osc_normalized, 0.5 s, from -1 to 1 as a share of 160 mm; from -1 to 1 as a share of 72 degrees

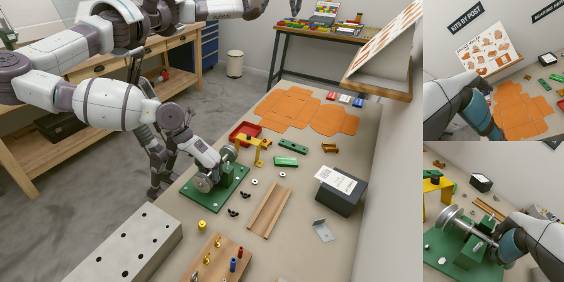R 638 -521 59, 0 -1 -100, 99 -16 0, 1, tips 22 49 154, 34 75 155, 9 66 155. L 659 164 462, 0 0 -100, -100 0 0, 119, tips 22 14 152, 30 -130 154, 6 -130 154. Base. Camera 876 -1007 656, -32 71 -63, 91 42 0

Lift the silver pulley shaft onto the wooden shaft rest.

[0.000, 0.000, 0.000, 0.000, 0.000, 0.000, 1.00, 0.027, 0.208, -0.109, -0.021, -0.100, -0.039, -0.012, -0.100, -0.060, 0.000, 0.000, 0.000, 0.000, 0.000, 0.000, -1.00, 0.000, 0.000, 0.000, 0.000, 0.000, 0.000, 0.000, 0.000, 0.000, 0.000, 0.000, 0.000]
